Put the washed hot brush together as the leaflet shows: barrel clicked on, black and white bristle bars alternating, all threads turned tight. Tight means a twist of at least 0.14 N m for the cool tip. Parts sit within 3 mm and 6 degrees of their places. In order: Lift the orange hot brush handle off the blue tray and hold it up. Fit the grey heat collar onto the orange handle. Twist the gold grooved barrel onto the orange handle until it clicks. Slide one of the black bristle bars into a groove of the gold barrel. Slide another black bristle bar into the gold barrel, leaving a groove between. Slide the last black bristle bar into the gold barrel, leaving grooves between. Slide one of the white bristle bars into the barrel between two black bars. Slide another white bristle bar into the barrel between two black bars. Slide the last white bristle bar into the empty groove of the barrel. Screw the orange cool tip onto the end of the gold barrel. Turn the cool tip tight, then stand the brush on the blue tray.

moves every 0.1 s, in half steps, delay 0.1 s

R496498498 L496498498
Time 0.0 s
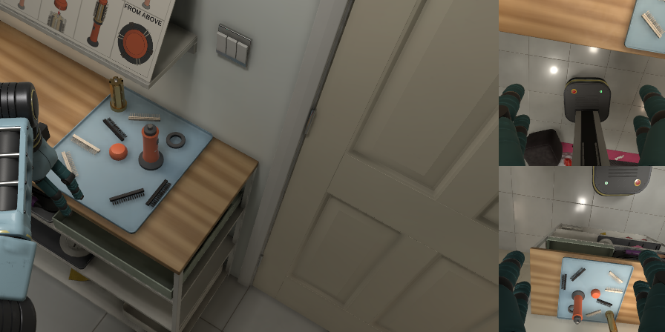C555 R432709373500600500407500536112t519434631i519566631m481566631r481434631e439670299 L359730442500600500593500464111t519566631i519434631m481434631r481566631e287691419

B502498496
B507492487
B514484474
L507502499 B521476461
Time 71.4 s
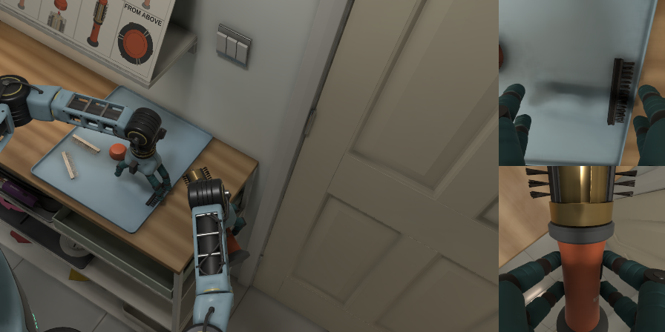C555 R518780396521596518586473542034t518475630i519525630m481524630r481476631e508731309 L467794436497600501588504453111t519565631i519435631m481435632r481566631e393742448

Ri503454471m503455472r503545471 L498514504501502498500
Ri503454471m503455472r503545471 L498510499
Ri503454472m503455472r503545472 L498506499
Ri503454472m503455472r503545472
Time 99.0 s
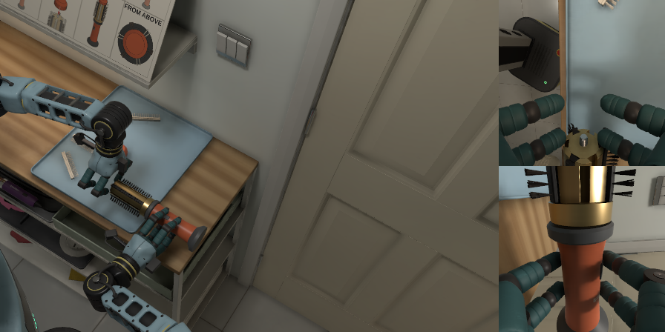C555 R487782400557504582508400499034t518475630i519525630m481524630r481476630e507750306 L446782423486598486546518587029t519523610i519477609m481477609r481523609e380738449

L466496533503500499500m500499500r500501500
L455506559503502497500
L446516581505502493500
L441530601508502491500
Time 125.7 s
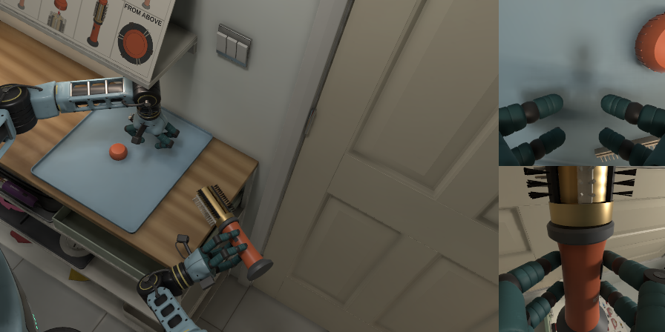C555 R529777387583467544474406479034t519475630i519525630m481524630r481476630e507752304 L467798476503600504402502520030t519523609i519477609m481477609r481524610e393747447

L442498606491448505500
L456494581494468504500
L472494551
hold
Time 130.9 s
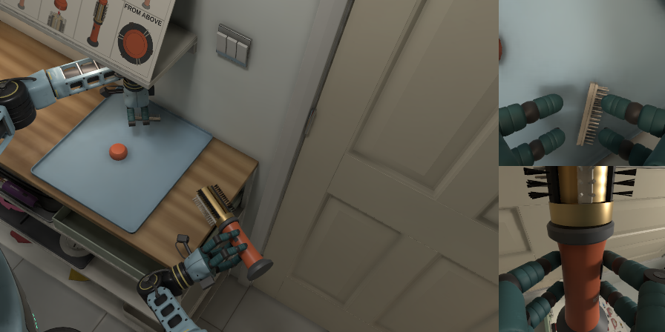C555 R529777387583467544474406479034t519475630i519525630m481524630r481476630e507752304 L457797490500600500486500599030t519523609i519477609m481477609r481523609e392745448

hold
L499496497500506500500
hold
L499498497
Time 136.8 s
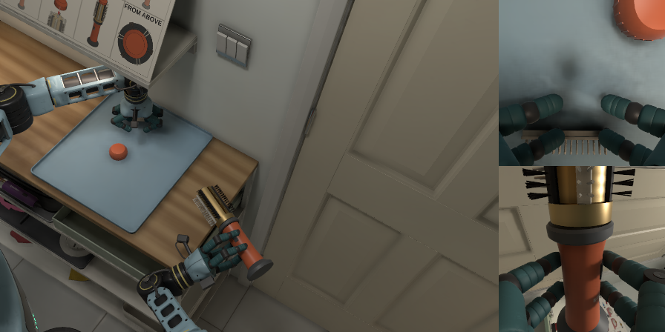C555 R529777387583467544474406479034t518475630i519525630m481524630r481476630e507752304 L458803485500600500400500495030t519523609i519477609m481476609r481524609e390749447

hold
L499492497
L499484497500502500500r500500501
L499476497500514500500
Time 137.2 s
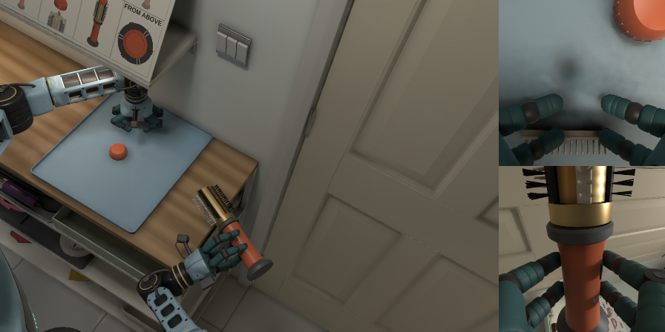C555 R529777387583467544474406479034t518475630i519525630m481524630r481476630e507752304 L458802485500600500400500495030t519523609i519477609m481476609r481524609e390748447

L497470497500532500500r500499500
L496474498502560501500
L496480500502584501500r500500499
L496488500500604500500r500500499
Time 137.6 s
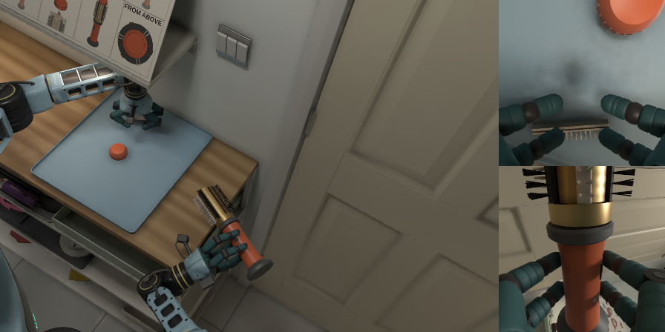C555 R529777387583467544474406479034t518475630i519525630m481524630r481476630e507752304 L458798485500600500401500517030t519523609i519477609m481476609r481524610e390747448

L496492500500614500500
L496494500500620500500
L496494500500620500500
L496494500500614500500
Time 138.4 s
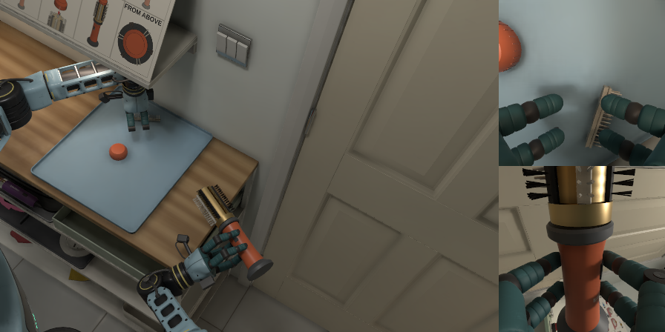C555 R529777387583467544474406479034t518475630i519525630m481524630r481476630e507752304 L456797486500600500484500599030t519523609i519477609m481476609r481524609e389745448

hold
hold
hold
hold
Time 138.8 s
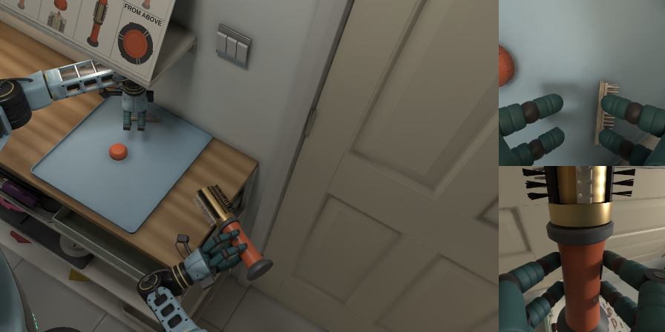C555 R529777387583467544474406479034t518475630i519525630m481524630r481476630e507752304 L457797486500600500495500600030t519523609i519477609m481476609r481524609e390745448

L498508510
L499516522
L499526528
L499530528503502499500
L499530517
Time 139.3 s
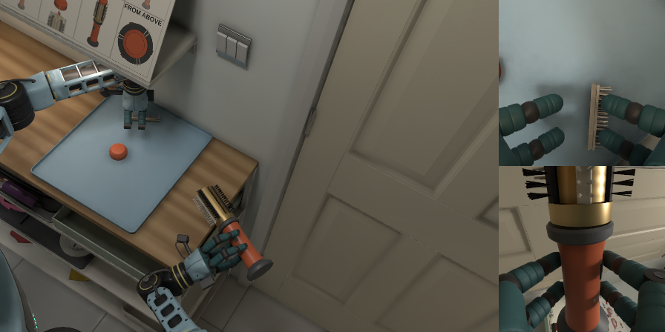C555 R529777387583467544474406479034t518475630i519525630m481524630r481476630e507752304 L457800490500600499495501600030t519523609i519477609m481476609r481524609e393746447

L499526506
L499516493
L498508484
L498502480
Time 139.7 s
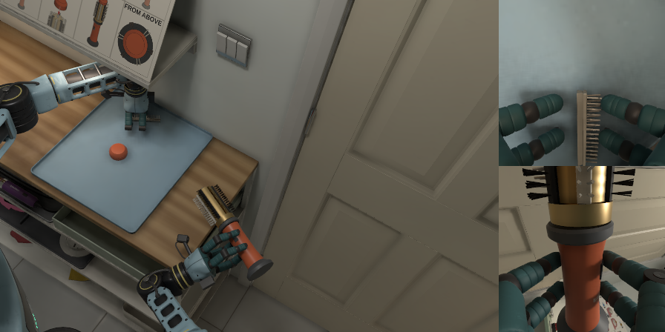C555 R529777387583467544474406479034t518475630i519525630m481524630r481476630e507752304 L457804491500600500496500600030t519523609i519477609m481476609r481524609e393747447

L500500480
hold
hold
Li500499501
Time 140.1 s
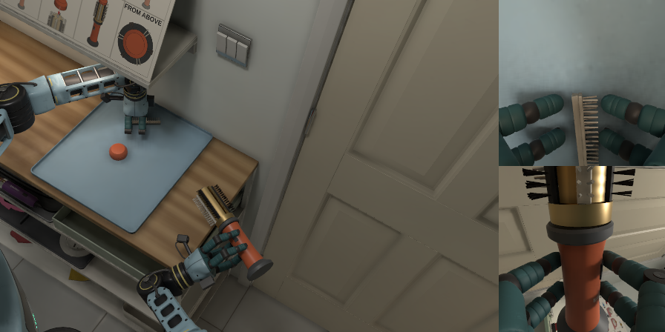C555 R529777387583467544474406479034t518475630i519525630m481524630r481476630e507752304 L457805489500600501496499600030t519523609i519477609m481477609r481524609e391748447

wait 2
L499498497500496500500
L501498498500492500500i500498501
L500500500500488500500
L500500500500488500500i500498501
L500500500
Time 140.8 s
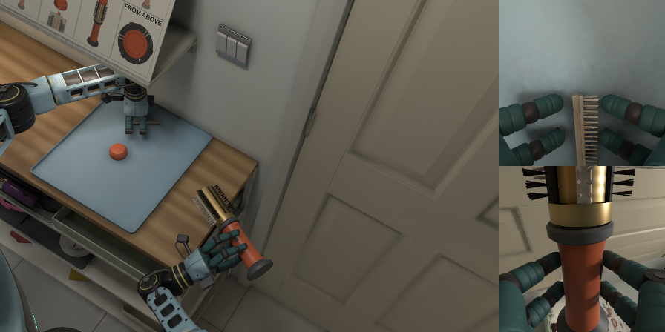C555 R529777386583467544474406479034t518475630i519525630m481524630r481476630e507752304 L457805489500600500491500600030t519523609i519477609m481476609r481524609e392748447

L500500500500494500500
hold
Lt500495500i500504501m500505500r500495500
L499500497500500500500
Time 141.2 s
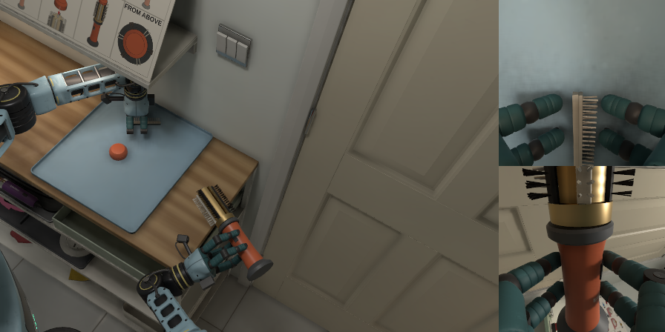C555 R529777386583467544474406479034t518475630i519525630m481524630r481476630e507752304 L457805489500600500488500599030t519523609i519476609m481476609r481524609e392748447

Lt500495500i500505500m500505500r500495500
Lt500495500i500505500m500505500r500495500
Lt500495500i500505500m500505500r500495500
Lt500495500i500505500m500505500r500495500
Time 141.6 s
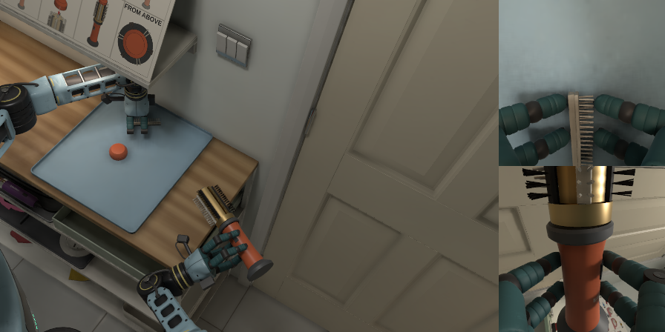C555 R529777386583467544474406479034t518475630i519525630m481524630r481476630e507752304 L457805489500600500488500599019t519516609i519481609m481482609r481517609e393748447

Lt500500499i500501499m500501499r500499499
Lt500499498i500504497m500504497r500497497
Lt500498497i500505496m500505496r500495496
Li500505497
Lt500498499i500504498r500496498
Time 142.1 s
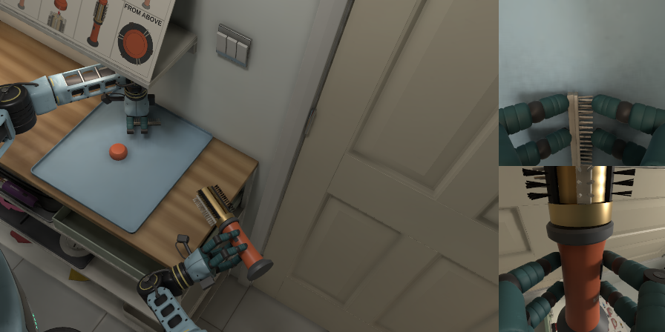C555 R529777387583467544474406479034t518475630i519525630m481524630r481476630e507752304 L457805489500600500488500599017t519515608i519482608m481483608r481516608e392748447

Lm500504498
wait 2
L499492497
L499484497
R496496500499498502500 L498470495503502499500
R491498505495498507500e501506494 L497462488503506497500
R483496519486496518500e503504488 L496458474509518495500
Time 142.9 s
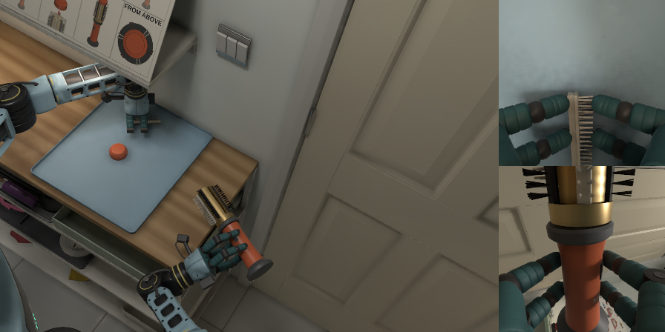C555 R529777387583467545474406479034t518475630i519525630m481524630r481476630e508752304 L457802489500600500489500599017t519515608i519482608m481483608r481516608e391747448

R476496531476494531500 L497462457516532494500
R467494542468490545500 L504466434525550491500
R461490551464488554500 L512468416533564488500
R459488556466486559500e504466511 L525462400541576489500
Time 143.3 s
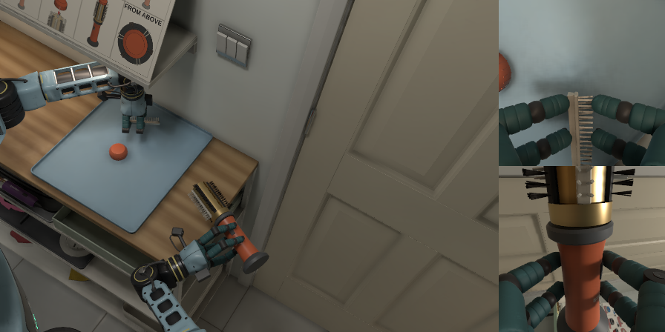C555 R525778393586491551493400494034t518475630i519525630m481524630r481476630e508750303 L458796482505599511509489599017t519515608i519482608m481483608r481516608e381745449

R459488556468486558500e501466518 L538454392547584492500
R458490552476486555500e499474517 L553438392549584497500
R461492546482486547500e497482518 L563422399548578501500
R464496533491488535500e496492514 L567408415542564503500
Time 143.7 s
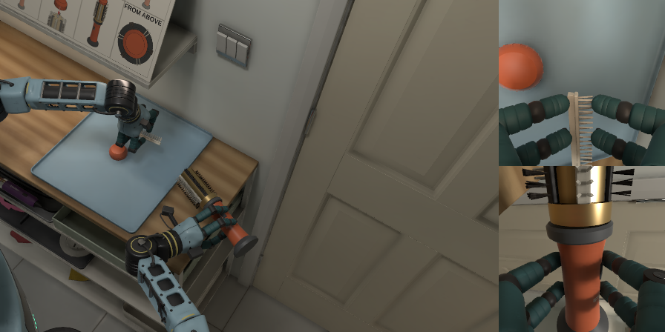C555 R518777402579528555525404512034t518475630i519525630m481524630r481476630e508745306 L465788466519593532551463578017t519515608i519482608m481483608r481516608e379743449

R471500522499492523500e496500509 L568404433533548503500
R476502509505494513500e498502504 L556416456523530503500
R486502503e499504502 L539436475513516501500
R492502499 L521464487
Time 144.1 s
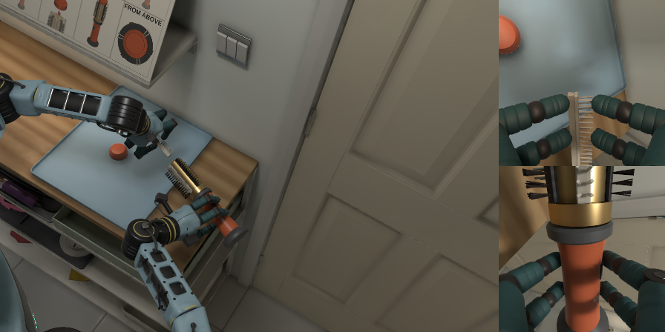C555 R513778406572539558537409516034t518475630i519525630m481524630r481476630e508745307 L476773456526587542570453554017t519515608i519482608m481483608r481516608e389741449

hold
L502492496
hold
hold
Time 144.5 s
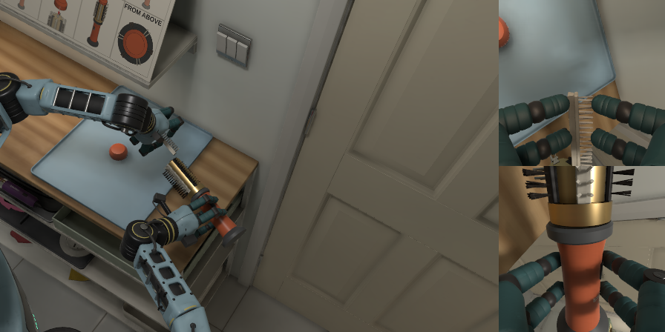C555 R512779407571539559538409515034t518475630i519525630m481524630r481476630e508745307 L478770455527586543570452552017t519515608i519482608m481483608r481516608e390740449

hold
L502500494500502500500
L507504490498502499500
L511504485
L512504483
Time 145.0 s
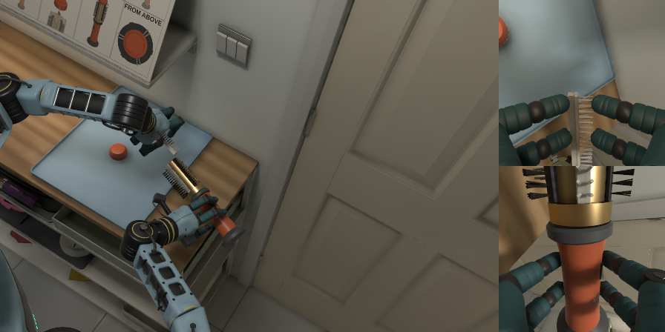C555 R512779407571539559537409515034t518475630i519525630m481524630r481476630e508745307 L479770455528586542571452552017t519515608i519482608m481483608r481516608e391741448

L510502482
L509502484
hold
R497496497
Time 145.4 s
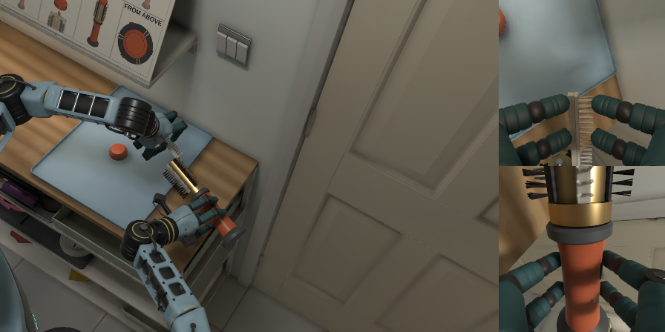C555 R512779407571539559537409515034t518475630i519525630m481524630r481476630e508745307 L481771453528586542571452552017t519515608i519482608m481483608r481516608e393741448

hold
hold
L503498493
L507498488
L512500481
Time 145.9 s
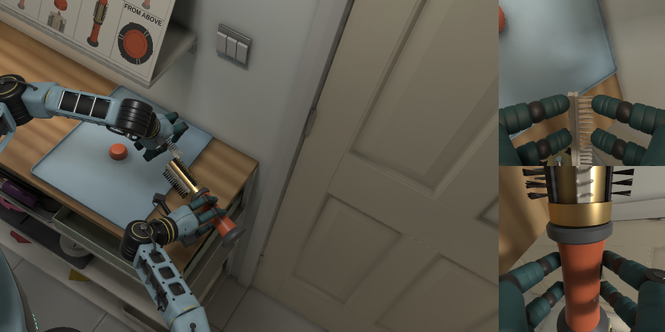C555 R512779407571539559537409515034t518475630i519525630m481524630r481476630e508745307 L481771452528586542571452552017t519515608i519482608m481483608r481516608e394741448

L516502478
L514502478
L512500481i500502500m500503499
Lt500499500i500501500m500501500r500499500
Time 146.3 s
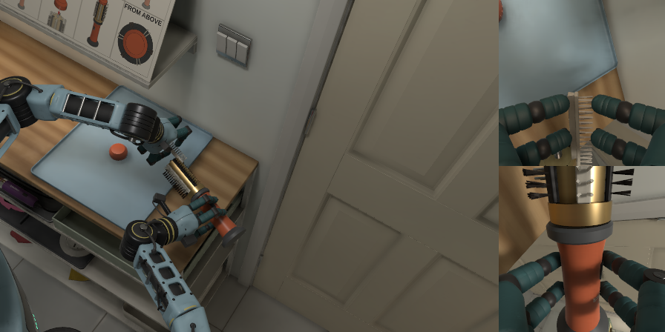C555 R512779407571539559537409515034t518475630i519525630m481524630r481476630e508745307 L484772449528586542571452552017t519515608i519482608m481483608r481516608e397742447

Lt500501500i500499500m500499500r500501500
Lt500504500i500497500m500497500r500503500
Lt500505500i500496500m500495500r500505500
hold
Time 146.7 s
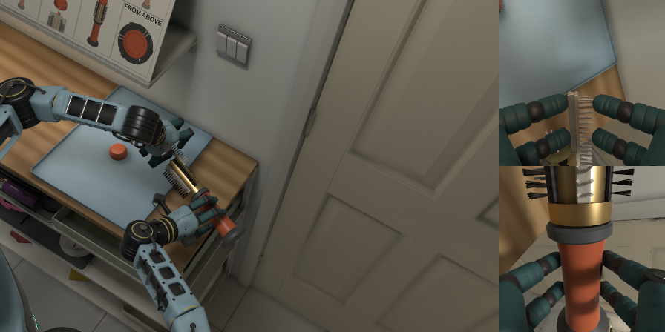C555 R512779407571539559537409515034t518475630i519525630m481524630r481476630e508745307 L485772448528586542571452552022t519518608i519480609m481481609r481518609e398742447

Lt500503500i500499500m500498500
Lt500502500m500499500
L496498498r500501500
L487496510
L475494522i500499500
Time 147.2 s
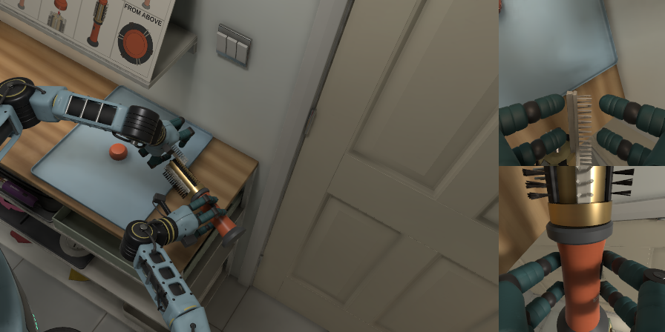C555 R512779407571539559537409515034t518475630i519525630m481524630r481476630e508745307 L485772449528586542571452552028t519522609i519478609m481478609r481522609e397742447

L465490537e454488511
L457488545
L457488545
L458494537
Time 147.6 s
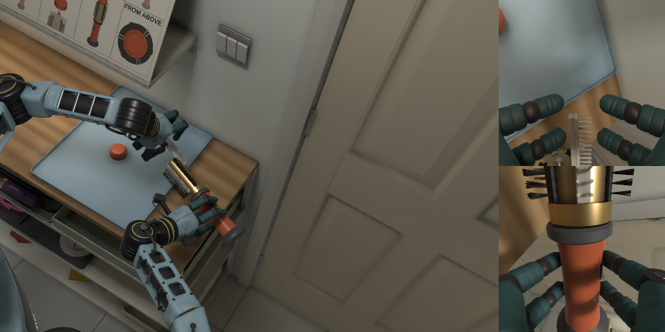C555 R512778407571539559537408515034t518475630i519525630m481524630r481476630e508745307 L479770455528586542571452552029t519522609i519477609m481478609r481522609e389740449

L458510512499498497500
L457524488499494497500
L475526472
L499518467
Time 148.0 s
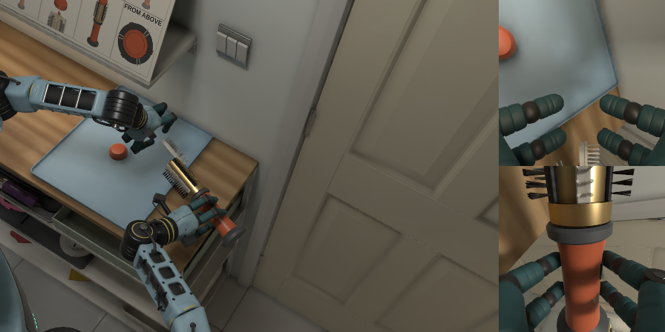C555 R512779407571539559537409515034t518475630i519525630m481524630r481476630e508745307 L472773457529586542569451553029t519522609i519477609m481478609r481522609e382740449

L520510463
L531506459
L535506454
L535506454
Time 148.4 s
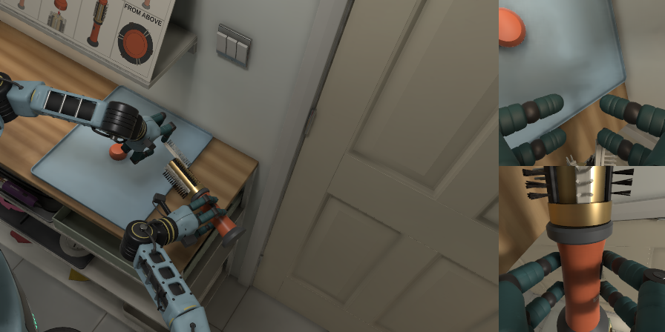C555 R512779407571539559537409515034t518475630i519525630m481524630r481476630e508745307 L475775451528586542569451554029t519522609i519477609m481478609r481522609e388742449

L533506458
L529504462
L523502471
L517500477
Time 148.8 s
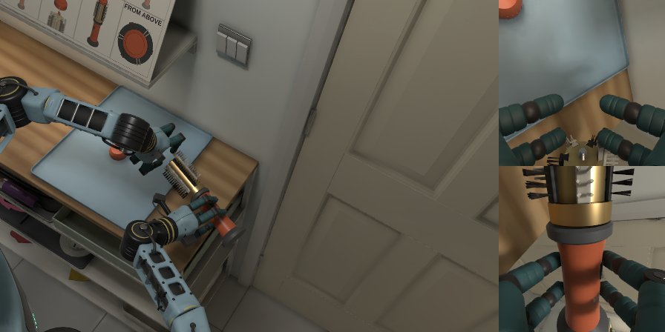C555 R512779407571539559537409515034t518475630i519525630m481524630r481476630e508745307 L481776445528586542569451554029t519522609i519477609m481478609r481522609e395743447

hold
hold
L500498496
hold
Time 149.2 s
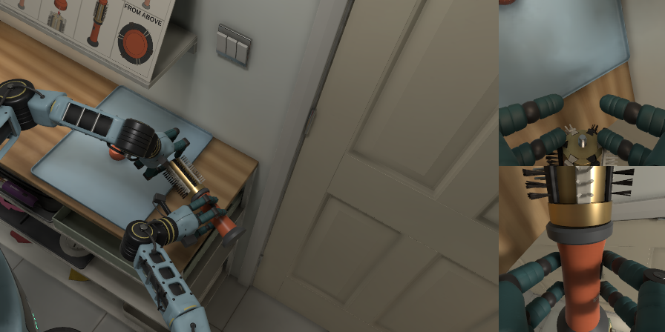C555 R512779406571539559537409515034t518475630i519525630m481524630r481476630e508745307 L482776443528586542569451554029t519522609i519477609m481478609r481522609e397743447

hold
L496496500t500506503i500495503m500493503r500506503
L489496506498500499500m500492504r500508504
L473500512496498500500m500492504r500508504
L456508520493494501500m500498501r500502501
L433526530485486504500
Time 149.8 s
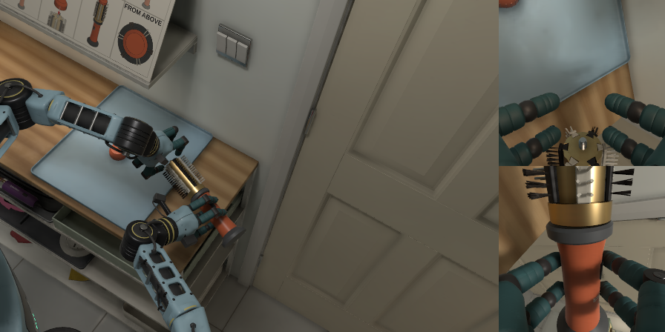C555 R512779407571539559538409515034t518475630i519525630m481524630r481476630e508745307 L480776444528587541568452555038t519527612i519473612m481471613r481529613e393743448

L414546539473480508500m500501499r500499499
L399562548461470516500
L393568556449466522500
L396566560448464525500
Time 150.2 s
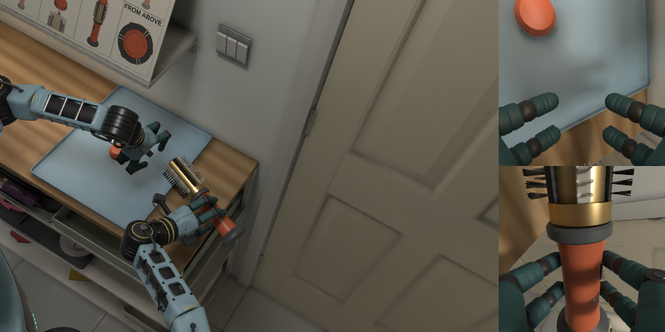C555 R512778407571539559537409515034t518475630i519525630m481524630r481476630e508745307 L465785451519594529563466570038t519527612i519472612m481472612r481528612e379744449

L408556558450468526500
L429540548463476521500
L450526535474484515500
L472512520487492510500
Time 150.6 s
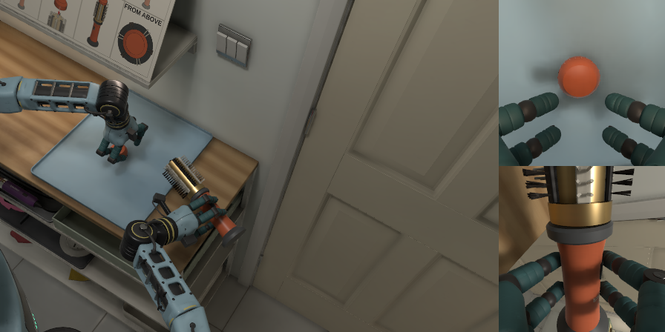C555 R512779407571539559537409515034t518475630i519525630m481524630r481476630e508745307 L450794460503600504552495585038t519527612i519472612m481472612r481528612e372743448

hold
hold
hold
hold
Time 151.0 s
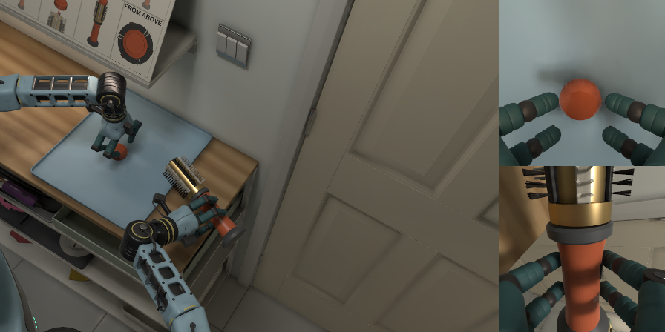C555 R512779407571539559537409515034t518475630i519525630m481524630r481476630e508745307 L448795462500600500550500587038t519527612i519472612m481472612r481528612e372744448

L497506497
L496516494
L496528494
L498532495
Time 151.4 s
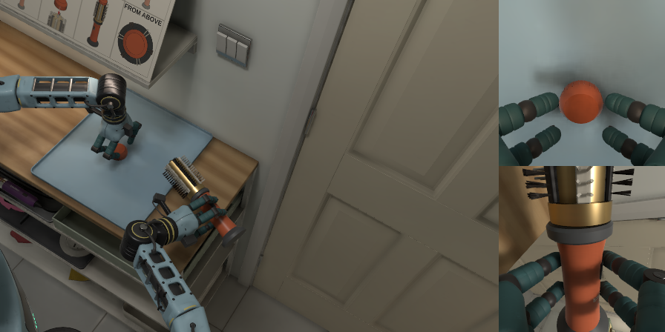C555 R512779407571539559537409515034t518475630i519525630m481524630r481476630e508745307 L448798461500600500550500587038t519527612i519472612m481472612r481528612e372744448

L498530495
L498524495
L499514497
L499506497
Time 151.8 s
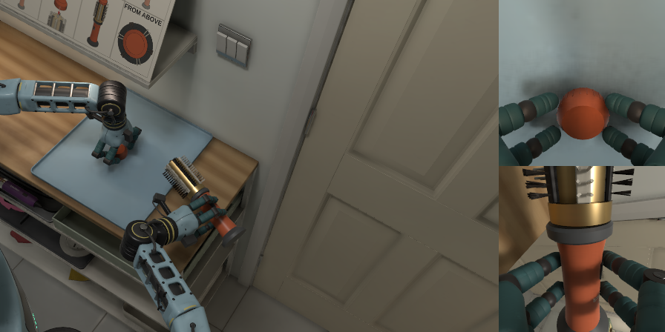C555 R512779407571539559537409515034t518475630i519525630m481524630r481476630e508745307 L447803461500600500550500587038t519527612i519472612m481472612r481528612e372745448

hold
Lt500497497i500503497m500503497r500497497
Lt500497498i500508497m500508497r500492497
Lt500497498i500503498m500503498r500497498
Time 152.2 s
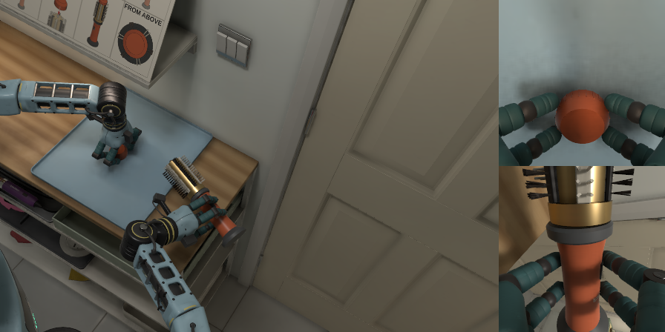C555 R512779407571539559537409515034t518475630i519525630m481524630r481476630e508745307 L448803461500600500550500587034t519525610i519475610m481475610r481525610e372745448

Lt500500499i500499500m500499500r500501500
Lt500497498i500503498m500503498r500497498
Lt500494497i500509495m500509495r500491495
Lt500493497i500512494m500512494r500489494
